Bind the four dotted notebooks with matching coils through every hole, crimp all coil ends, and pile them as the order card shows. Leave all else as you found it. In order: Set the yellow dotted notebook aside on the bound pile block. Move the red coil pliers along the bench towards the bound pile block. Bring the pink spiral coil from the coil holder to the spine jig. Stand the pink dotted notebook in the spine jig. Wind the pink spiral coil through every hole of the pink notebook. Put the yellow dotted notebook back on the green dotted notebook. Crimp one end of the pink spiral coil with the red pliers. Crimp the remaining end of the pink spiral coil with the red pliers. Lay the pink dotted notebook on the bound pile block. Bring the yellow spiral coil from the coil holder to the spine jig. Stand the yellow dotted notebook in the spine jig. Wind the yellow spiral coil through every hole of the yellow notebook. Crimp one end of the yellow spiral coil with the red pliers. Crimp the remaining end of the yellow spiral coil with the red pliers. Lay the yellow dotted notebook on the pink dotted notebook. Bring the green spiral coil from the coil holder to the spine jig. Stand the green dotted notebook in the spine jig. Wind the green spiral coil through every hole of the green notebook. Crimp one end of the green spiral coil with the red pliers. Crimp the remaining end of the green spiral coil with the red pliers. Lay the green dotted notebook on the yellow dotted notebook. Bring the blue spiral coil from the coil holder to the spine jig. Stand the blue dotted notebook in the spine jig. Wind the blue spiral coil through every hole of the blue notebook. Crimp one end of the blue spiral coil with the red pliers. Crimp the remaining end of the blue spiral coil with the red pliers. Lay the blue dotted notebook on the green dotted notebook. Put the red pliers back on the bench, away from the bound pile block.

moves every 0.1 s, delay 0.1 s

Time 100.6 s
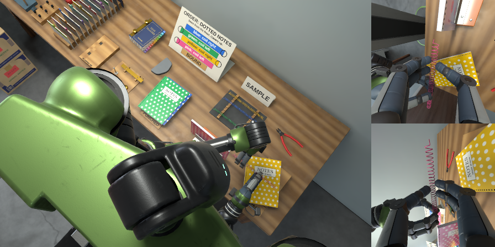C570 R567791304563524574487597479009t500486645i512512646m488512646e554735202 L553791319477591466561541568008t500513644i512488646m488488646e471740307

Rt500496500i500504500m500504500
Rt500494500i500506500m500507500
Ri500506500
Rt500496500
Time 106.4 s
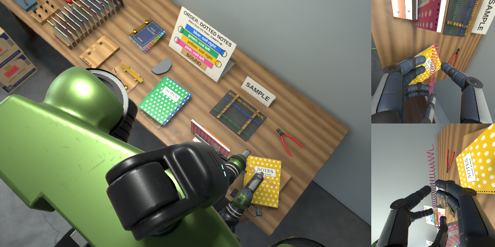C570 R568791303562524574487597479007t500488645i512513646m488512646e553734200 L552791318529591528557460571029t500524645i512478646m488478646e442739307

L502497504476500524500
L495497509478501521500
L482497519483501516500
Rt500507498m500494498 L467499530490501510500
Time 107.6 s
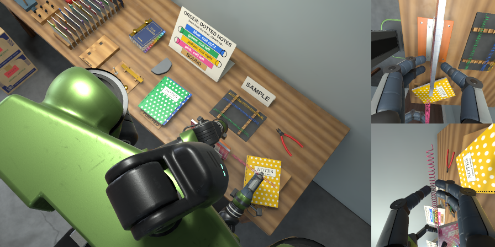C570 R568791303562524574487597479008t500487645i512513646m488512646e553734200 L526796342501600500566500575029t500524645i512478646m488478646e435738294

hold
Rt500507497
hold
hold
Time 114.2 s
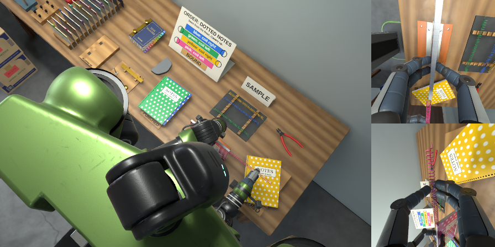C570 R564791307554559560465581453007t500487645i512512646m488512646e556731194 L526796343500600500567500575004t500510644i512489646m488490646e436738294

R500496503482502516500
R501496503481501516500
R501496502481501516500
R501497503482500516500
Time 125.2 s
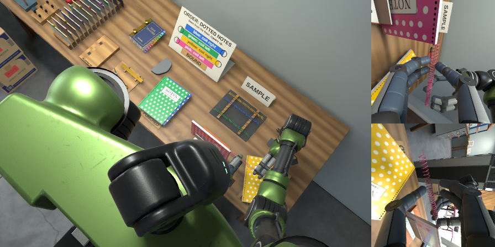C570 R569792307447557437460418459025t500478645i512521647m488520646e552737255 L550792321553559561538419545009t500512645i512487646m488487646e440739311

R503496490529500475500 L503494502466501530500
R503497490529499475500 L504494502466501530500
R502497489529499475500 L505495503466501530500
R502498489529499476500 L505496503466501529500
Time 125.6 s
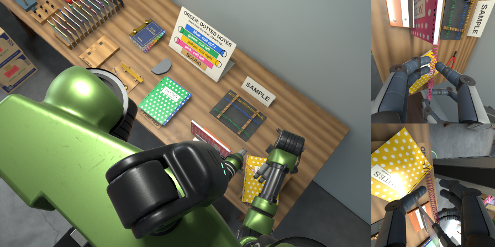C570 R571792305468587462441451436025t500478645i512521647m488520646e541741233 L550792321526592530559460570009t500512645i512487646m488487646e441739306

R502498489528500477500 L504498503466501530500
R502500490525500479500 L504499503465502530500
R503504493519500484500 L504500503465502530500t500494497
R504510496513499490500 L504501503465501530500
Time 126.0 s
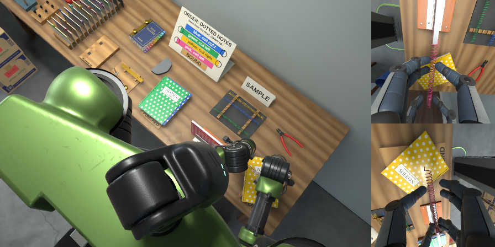C570 R572792302493599491433489426025t500478645i512521647m488520646e533738211 L551792322493599491565511575009t500512645i512487646m488487646e461741304

R505516498507499495500 L504501504466501530500i500504498
R504518499t500505500i500495500m500496500 L504502504466501531500t500493498i500505498m500506498
L503502504466501531500t500492497i500506497m500507497
Rt500505500i500495500m500496500 L502503504467500529500t500491497i500507498
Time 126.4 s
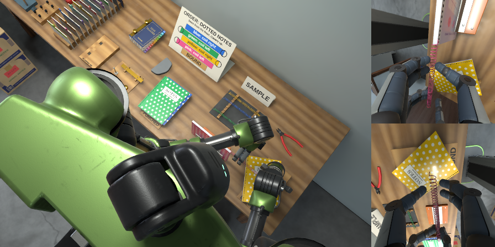C570 R574797301499600500434500425021t500480645i512519647m488519646e532737208 L551792322460580454553560560008t500512645i512487646m488487646e485736313

R499501499t500505500i500495500m500496500 L501502503472500525500i500506498
Rt500505500i500495500m500496500 L500502501476500521500
Rt500505500i500495500m500496500 L499503500480500519500t500492497
Rt500505500i500495500m500496500 L499502500486500513500
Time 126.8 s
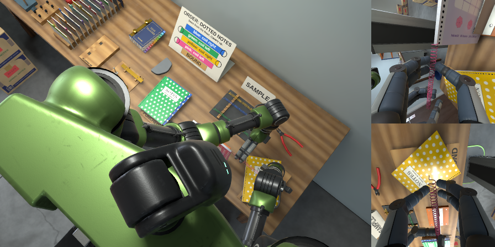C570 R574798301499600500434500425010t500486645i512513647m488514646e531737208 L552792323442546433531589534008t500512645i512487646m488487646e504726323

R499499500t500505500i500495500m500496500 L498501500492500508500t500494497i500505498m500505498
Rt500505500i500495500m500496500 Lt500497499i500502499m500502499
Rt500505500i500495500m500496500 Lt500501500i500499500m500499500
Ri500496500m500496500 Lt500502500i500498500m500498500
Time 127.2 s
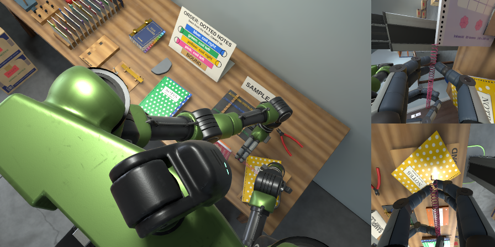C570 R574798301499600500434500425000t500492646i512508647m488510646e531737208 L552792323438533429522594525009t500512645i512487646m488486646e511720327

Rm500496500 Lt500503500i500497500m500497500
Rm500496500 Lt500504500i500496500m500496500
Rt500506498i500495498m500497499 Lt500507500i500495500m500495500
Rt500513494i500490495m500492496
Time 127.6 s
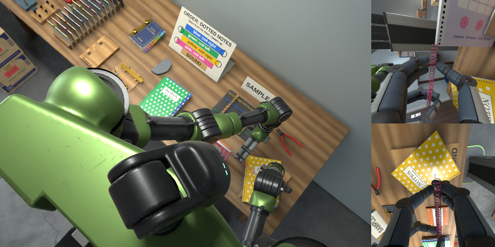C570 R574798301499600500434500425000t500494646i512505647m488506646e531737208 L552792323438533429522594525016t500516645i512483646m488483646e511720327

Rt500516491i500486493m500489494 Lt500505500i500497500
Rt500512493i500489495m500492496
Rt500516490i500486493m500488494 L499499499501500499500
Rt500519488i500483491m500485492 L499498499506500495500
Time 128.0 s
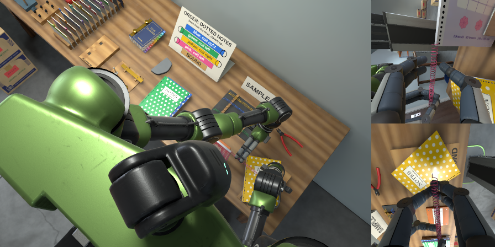C570 R574798301499600500434500425000t500499644i512503646m488504645e531737208 L552793323438533429522594525025t500522645i512480646m488480646e510721327

L498497499512500489500
Ri500483491 L497496498517500485500
L496495497521500481500
L496495496526500477500
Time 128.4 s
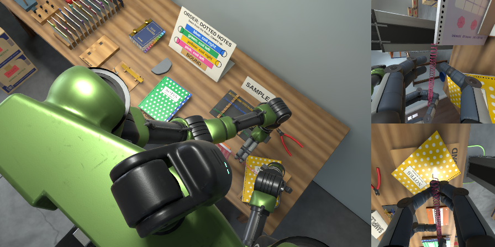C570 R574798301499600500434500425000t500500643i512502646m488503645e531737208 L552792323443550435533587538025t500522645i512480646m488480646e498730320

L496495496530500472500
L496494495532500470500
L496494495533500469500
L495495495533500470500
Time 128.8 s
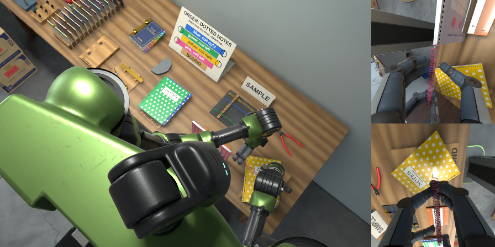C570 R574798301499600500434500425000t500500643i512502646m488503645e532737208 L551792322464584459555555563026t500522645i512480646m488480646e476739309

L495496495534500470500
L495497495534500469500
L495498495534500469500
L495500495533501469500
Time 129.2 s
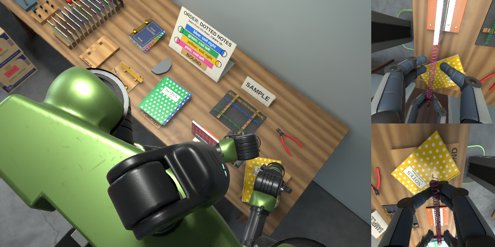C570 R574798301499600500434500425000t500500643i512502646m488503645e532737208 L551791321497600496565505575026t500522645i512480646m488480646e452741303

L495501495533501470500
L495502495534501470500
L496503495534501469500
L497503495534501468500
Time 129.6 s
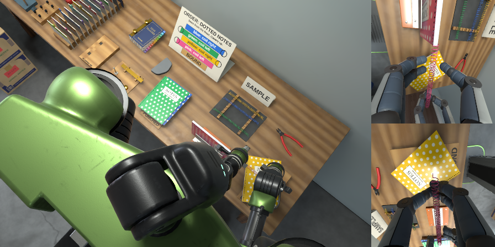C570 R574798301499600500434500425000t500500643i512502646m488503645e532737208 L550792321530589534559455567026t500522645i512480646m488480646e438739308

L498504495534501468500
L498504495534501468500
L499503496534501469500
L499503496532501470500
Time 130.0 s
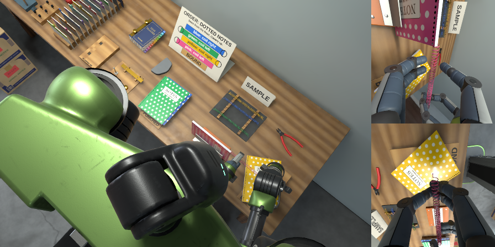C570 R574798301499600500434500425000t500500643i512502646m488503645e532737208 L549793320556554563536416541026t500522645i512479646m488480646e443739310

L500503496529501474500
L500502497519501482500
L500501498510500491500
hold
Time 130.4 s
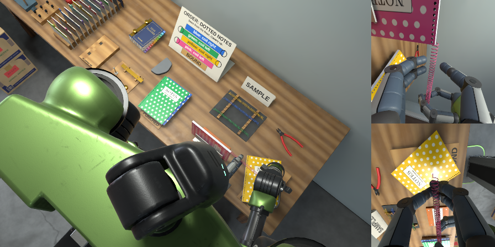C570 R574798301499600500434500425000t500500643i512502646m488503645e532737208 L550792319567516573510401512026t500522645i512479646m488480646e456741304

hold
hold
hold
hold
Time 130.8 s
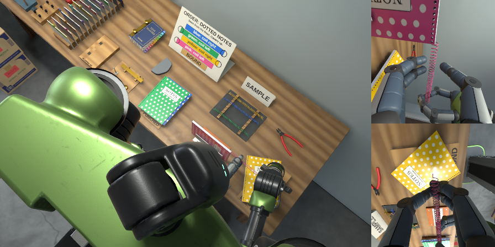C570 R574798301499600500434500425000t500500643i512502646m488503645e532737208 L550793320567514573509401511026t500522645i512479646m488480646e457741304

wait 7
R499500500
hold
hold
R499499500 L500500499502500501500
L500501499503501502500t500497500i500503500m500503500
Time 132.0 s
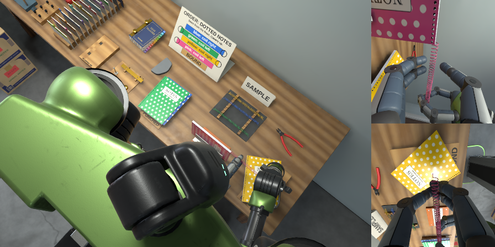C570 R574798301499600500434500425000t500500643i512502646m488503645e532737208 L550793320566514573509401511026t500522645i512479646m488480646e457741304

L500501499503501502500t500491500i500504500
Lt500496500m500504500
Lt500496500i500504500m500504500
Lt500496500i500504500
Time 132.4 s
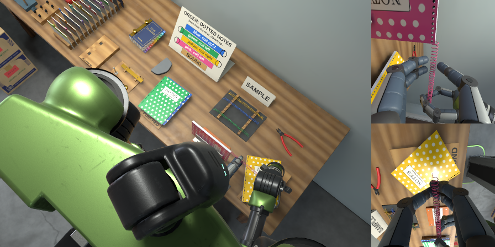C570 R574798302499600500434500425000t500500643i512502646m488503645e532737208 L550793319567514573511401508016t500517645i512483646m488484646e457741304

Lm500504500
Li500504500
Lt500497498i500502499
Lt500492496i500505498m500505498
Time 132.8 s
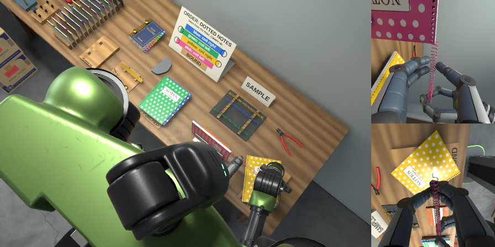C570 R574798302499600500434500425000t500500643i512502646m488503645e532737208 L550793319567514573511401508010t500514645i512486646m488486646e457741304

Lt500489495i500507497m500507497
Lt500490496m500507497
Lt500490496i500508497m500508497
hold
Lt500489496i500509497m500509497
hold
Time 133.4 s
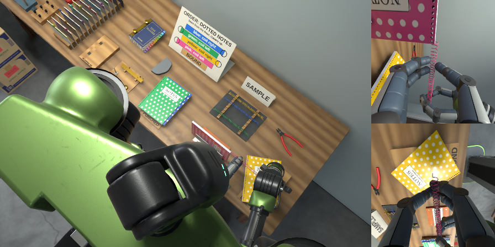C570 R574798302499600500434500425000t500500643i512502646m488503645e532737208 L550793319567514573511401508008t500512644i512487646m488487646e457741304

hold
L500498501491499509500
L500496501481498518500t500490496i500507497m500507497
L500495502472498526500
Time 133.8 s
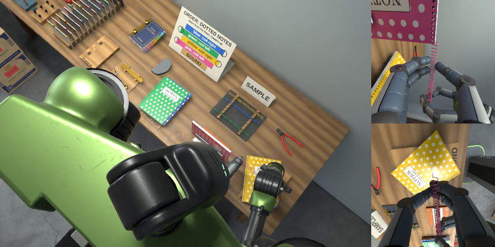C570 R574798301499600500434500425000t500500643i512502646m488503645e532737208 L550793320564525573519403516007t500512645i512488646m488488646e452741306

Rt500518489 L500494502469498528500t500491497i500506498
L501494502467499530500m500506498
L502495502466499530500t500491496
L503495502466499530500t500491496
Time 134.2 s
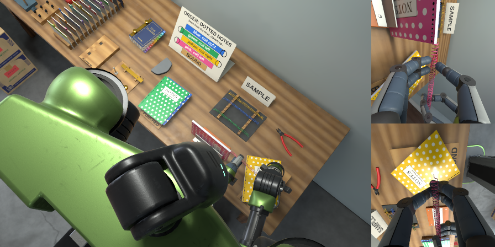C570 R574798302499600500434500425000t500500643i512502646m488503645e532737208 L550792320546569556548427550008t500512645i512488646m488488645e440739310

L503496502466499530500m500505498
L504496503466499530500
L504497503466499530500
L504498504466499530500
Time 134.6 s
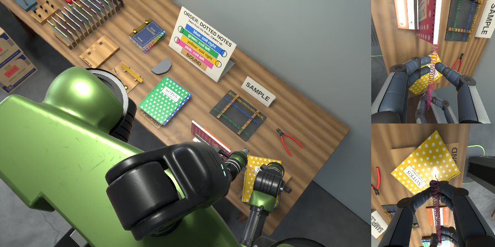C570 R574798302499600500434500425000t500500643i512502646m488503645e532737208 L550792321516596524564472572008t500512644i512487646m488487646e445740305

L505499503466500530500i500507497m500507497
L505500503466500530500
L504500503465500530500
L503501504465499531500t500490496m500508497
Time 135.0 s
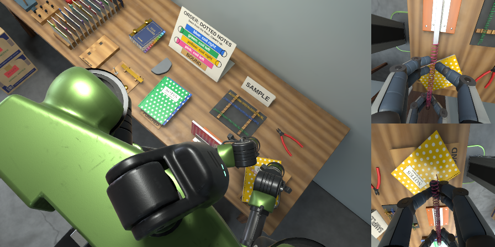C570 R574798302499600500434500425000t500500643i512502646m488503645e532737208 L551792321482597485564523573008t500512644i512487646m488487645e465740305

L503501504465499531500i500508497
L503502504466499530500
L502503504466499530500
L501502503469500527500
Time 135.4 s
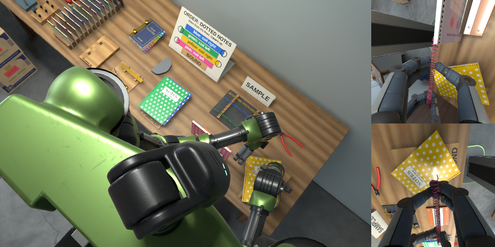C570 R574798302499600500434500425000t500500643i512502646m488503645e532737208 L552793322452571449546570554007t500512644i512487646m488487645e488735314

L500502502474500523500
Rt500517489m500486493 L500502501478500519500
L499502500482499515500
L499501500489499510500
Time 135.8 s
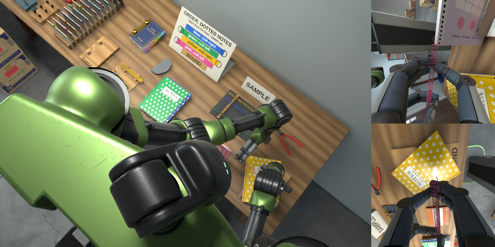C570 R574798302499600500434500425000t500500643i512502646m488503645e532737208 L552793322438540433526592530007t500512644i512487646m488487645e507724324

Lt500494498i500505499m500505499
L498500499t500499500i500501500m500501500
Lt500501500i500499500m500499500
Rt500516490i500485492m500487494 Lt500502500i500497500m500498500
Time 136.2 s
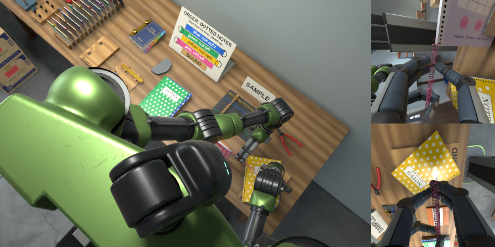C570 R574798302499600500434500425000t500500643i512502645m488503645e532737208 L552793322437534431522594526010t500513645i512487646m488486646e511720326

Rt500510494i500490495m500492496 Lt500503500i500496500m500496500
Rt500504498i500495498m500497499 Lt500506500i500494500m500494500
Rt500498501i500501500m500502501 Lt500507500
Rt500498501i500501500m500503501
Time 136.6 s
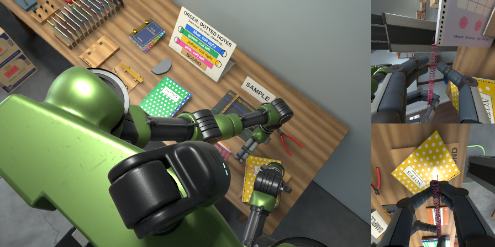C570 R574798302499600500434500425000t500498644i512503646m488504645e532737208 L552793322437534431522594527020t500518645i512481646m488481646e511721326

Rt500498500 Li500498500
Lm500499501
Rt500501499i500498499m500499500 L498499500502500498500
Rt500510494i500491495m500492496 L498498499508500492500t500501501
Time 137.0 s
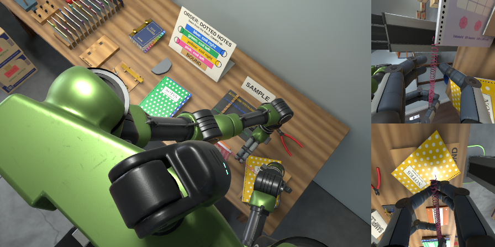C570 R574798302499600500434500425000t500496644i512504646m488506646e532737208 L552793322437535431522594527025t500521645i512480646m488479647e510721326

Rt500518489i500484492m500485493 L498497499514500487500
Rt500519488i500483491m500485492 L497496498519500483500
Rt500518490 L496495497524500479500
L496495496528500475500
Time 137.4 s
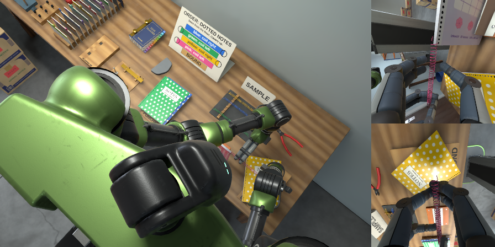C570 R574798302499600500434500425000t500500641i512501645m488503644e532737208 L552793322445558440538581544026t500522646i512480646m488479647e496731318

Rm500486493 L496495495532500471500
L496495495533500470500
L496495495534500469500
L496495496533501470500
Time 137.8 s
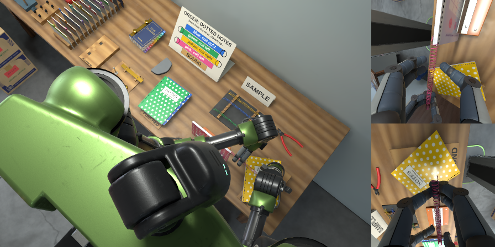C570 R574798301499600500434500425000t500501642i512501645m488503645e532737208 L551792322470590469559543569026t500522646i512480646m488479647e473739307

L495496496534501470500
L495498495534500470500
L495499495534500469500
L495500495533501469500
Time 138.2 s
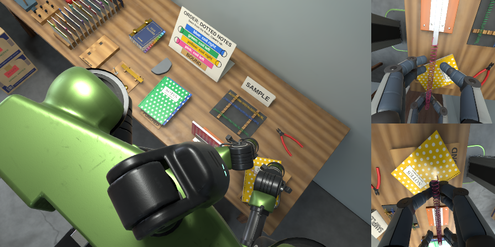C570 R574798302499600500434500425000t500501642i512501645m488503645e532737208 L551792321504600508565492576026t500522646i512480646m488479647e451741304

L495501495534501469500
L495502495534501469500
L497503495534501469500
L498503496534501469500
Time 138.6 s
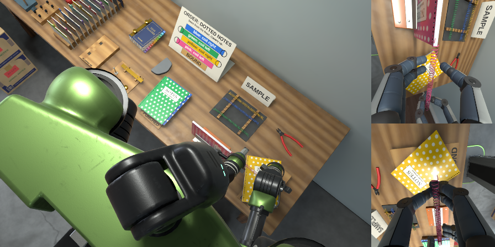C570 R574798302499600500434500425000t500501642i512501645m488503645e532737208 L550792321536582544554443562026t500522646i512480646m488479647e439739309

L499503496534501469500
L499503496534501469500
L499503496533501469500
L499504496532501471500
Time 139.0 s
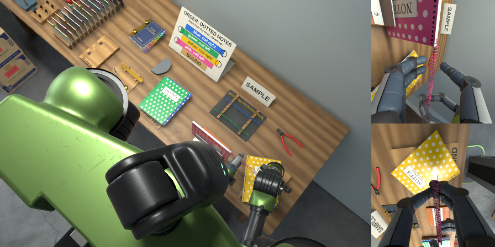C570 R574798302499600500434500425000t500501642i512501645m488503645e532737208 L550793320558542569528409532026t500522646i512480646m488479647e447740309

L500503496524501477500
L500501497514501487500
hold
hold
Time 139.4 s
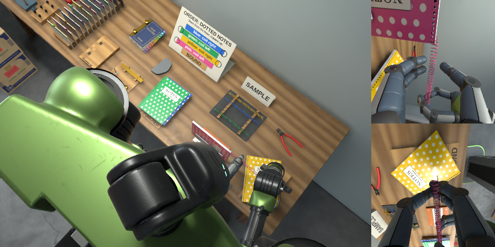C570 R574798301499600500434500425000t500501642i512501645m488503645e532737208 L550792319565514575509401511026t500522646i512480646m488479647e458741303

hold
hold
hold
hold
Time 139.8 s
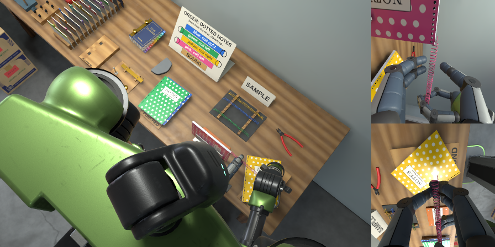C570 R574798302499600500434500425000t500501642i512501645m488503645e532737208 L550793320565514575509401511026t500522646i512480646m488479647e458741303

hold
hold
L499500500
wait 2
L499501499502501501500
L499501498503502502500t500495500i500503501m500505500
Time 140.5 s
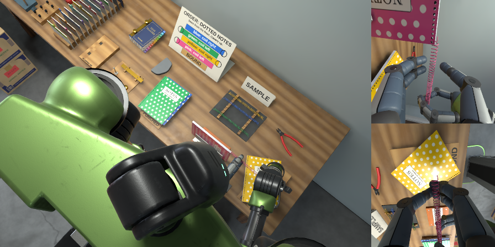C570 R574798302499600500434500425000t500501642i512501645m488503645e532737208 L550793320565514575509401511026t500522646i512480646m488479647e458741303

L499501498503502502500t500494500i500504501
Lt500494500m500506500
Lt500494500i500506500m500506500
L499500500t500498499i500502499m500501499
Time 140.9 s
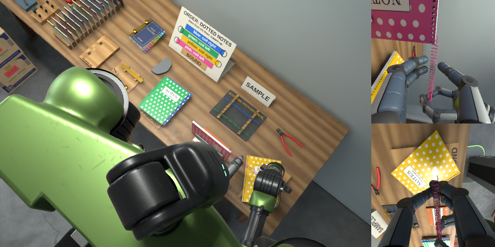C570 R574798302499600500434500425000t500501642i512501645m488503645e532737208 L550793319566513574511401508016t500517646i512483647m488484647e458741303

Lt500494497i500506498m500505498
Lt500491497i500507498m500506498
Lt500490497i500508498m500508498
Lt500487495i500510497m500510497
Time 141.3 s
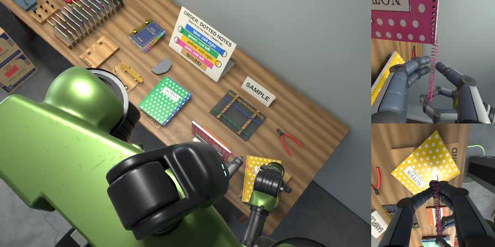C570 R574798302499600500434500425000t500501642i512501645m488503645e532737208 L550793319566513574511401508008t500513645i512487646m488487646e458741303

Lt500488495i500509497
Lt500490496i500507497m500508497
Lt500492497i500506498m500506498
Lt500493497i500505498m500505498
hold
Lt500494498i500504499
L499499500495500505500m500504498
L500498501486499513500
L500496502477499521500t500494498m500504499
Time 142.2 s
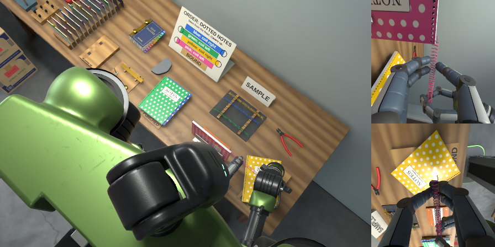C570 R574798301499600500434500425000t500501642i512501645m488503645e532737208 L550793319565520573516402513008t500513645i512488646m488488646e454741305

Rt500517490i500484492 L500495502470499526500t500494498i500503499
L500494502467499529500
L501494502466499530500t500495498m500503499
L502495502466500531500i500502499
